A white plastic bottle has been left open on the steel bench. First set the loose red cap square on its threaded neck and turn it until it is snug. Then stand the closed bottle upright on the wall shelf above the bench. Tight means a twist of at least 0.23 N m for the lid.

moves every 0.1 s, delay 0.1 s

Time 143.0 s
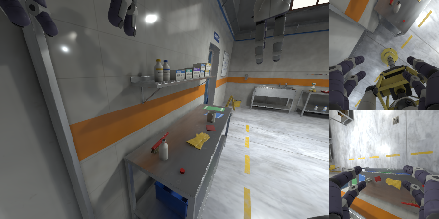C518 R632478411545584530454550427138t529413734i529576734m471576734r471423734e554458287 L461478317500600501600500501141t529587735i529421735m471421735r471579735e432453219

R544501542499479472500t500510500i500488500m500488500r500512500e493503503 Lt500491500i500512500m500512500r500488500
R544502543497480471500t500510500i500495500m500495500r500505500e495504506 Lt500491500i500510500m500510500r500490500
R544502544496481471500t500510500i500495500m500495500r500505500 Lt500490500i500505500m500505500r500495500
R545503543495482470500t500510500i500498500m500498500 Lt500490500i500503500m500503500r500497500
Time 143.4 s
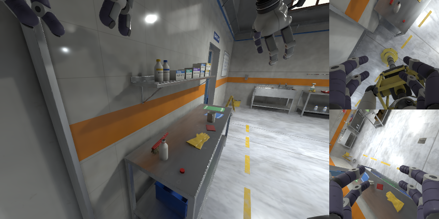C518 R653478430563566541500553415114t529426734i529565734m471565734r471435734e555459291 L461478317500600501600500501115t529576735i529435735m471435735r471565735e432453219

R545502542494484470500t500500501r500502500 Lt500490500i500502500m500502500r500498500
R545502543493486469500t500508500i500486499m500486499r500514499e498511525 Lt500498499i500507499m500507499r500493499
R545503544492487468500t500505500i500499500m500499500r500501500e498515531 Lt500488498i500522497m500522497r500478497
R545504544491488467500t500504499r500498500e495521538 Lt500494499i500507499m500507499r500493499
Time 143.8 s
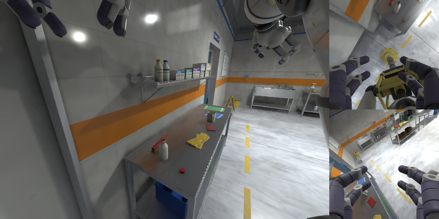C518 R673478448575543550539532414098t529434735i529557734m471557734r471443734e557463301 L461478317500600501600500501101t529566734i529440734m471440734r471560734e432453219

R543505545489489466500t500501500e493529546 Lt500498501i500494501m500494501r500506501
R542506546487490464500e492538555
R536507544486491464500 Li500491501m500491501r500509501
R528508539486493467500i500501500m500501500
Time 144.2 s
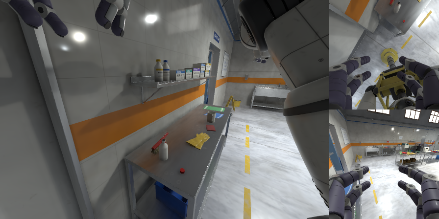C518 R693478468581516556558489419100t529437735i529562734m471562734r471438734e559473320 L461478317500600501600500501098t529563735i529439735m471439735r471561735e432453219

R522506535486495469500
R516506531486496471500
R512508529486496473500
R510508527487497474500
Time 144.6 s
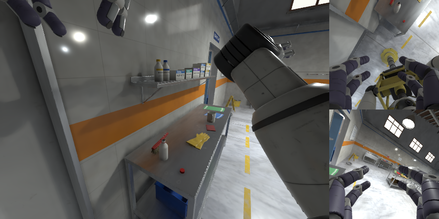C518 R702480483578496562551447432100t529437735i529562734m471562734r471437734e558492341 L461478317500600501600500501100t529563735i529438735m471438735r471562735e432453219

R508508526487498474500
R503510527487498473500e498586548
R500510526487499473500
R497509525486499472500e510584537
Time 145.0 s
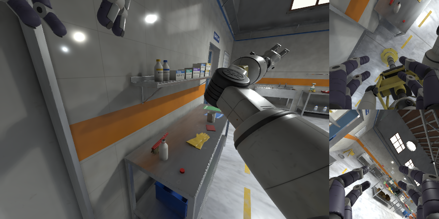C518 R705483494572483567528418450100t529437735i529562734m471563734r471437734e558517358 L462478317500600501600500501100t529563735i529438735m471438735r471562735e431453219

R493511526485499470500e516583532
R490513526484499467500e521583528
R486514526484500466500e524579523
R482514524485500466500e526578518
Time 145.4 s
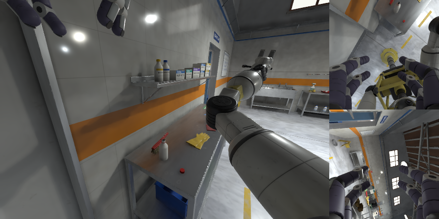C518 R701487505561473574489404474100t529437735i529562734m471563734r471437734e563545370 L461478317500600501600500501100t529563735i529438735m471438735r471562735e431453219

R478514523485500466500e532582514
R475514521487500467500e539586509
R470517521487499467500e545584504
R467517520488499465500e551579499
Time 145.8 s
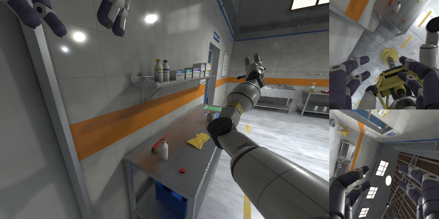C518 R688493516546466582440420500100t529437735i529563734m471563734r471437734e577580376 L462478317500600501600500501100t529563735i529438735m471438735r471562735e431453219

R462517518489499463500e559575494
R457518518489498461500
R452520518490497460500
R448521518491497458500
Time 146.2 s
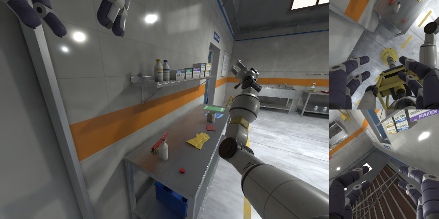C518 R673499523530463588410458513100t529437735i529563734m471563734r471437734e592600374 L461478317500600501600500501100t529563735i529438735m471438735r471562735e431453219

R445522518493496457500e589534476
R445522517495495457500
R451521515498495462500
R458520512499495465500
